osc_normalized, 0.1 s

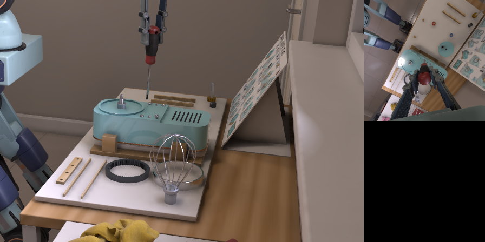R 460 -31 1029, -1 0 -100, 73 69 -1, 31. Base. Camera 685 -1514 1366, -8 93 -35, 99 11 6

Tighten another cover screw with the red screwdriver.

[0.001, 0.002, 0.000, 0.006, -0.003, 0.316, 0.69, 0.000, 0.000, 0.000]
